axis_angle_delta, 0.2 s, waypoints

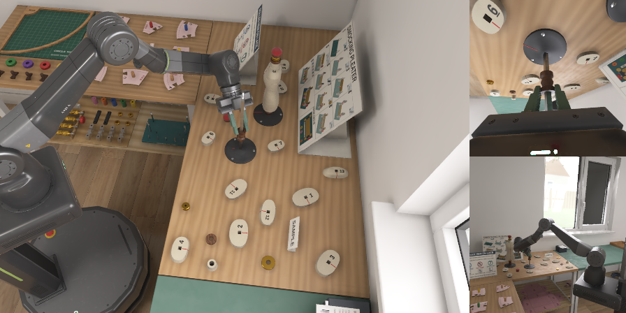R 735 -132 122, -8 -64 -77, 99 -13 0, 27. Base. Camera 337 -753 1096, 28 46 -84, 87 -50 1

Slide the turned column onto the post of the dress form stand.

position: 0.0 0.1 -4.0; rotation: 0.51 -0.75 0.43 0.2; gripper: 1.7
